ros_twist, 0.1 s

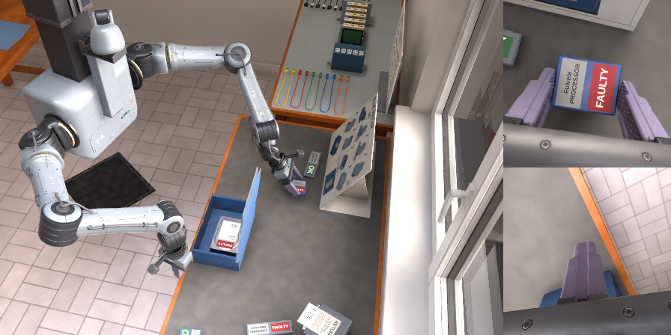R 482 -249 871, 0 0 -100, -100 1 0, 0. L 644 311 807, 52 16 -84, 30 -96 0, 69. Base. Camera 1083 -881 2310, -31 59 -74, 88 47 0

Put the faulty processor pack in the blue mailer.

right_twist: {linear: {x: 0.000, y: 0.000, z: 0.000}, angular: {x: 0.00, y: 0.00, z: 0.00}}
right_gripper: {position: 0.000}
left_twist: {linear: {x: -0.213, y: -0.040, z: 0.082}, angular: {x: -0.01, y: -0.02, z: -0.05}}
left_gripper: {position: 0.059}
cmd_vel: {linear: {x: 0.000, y: 0.000}, angular: {z: 0.00}}
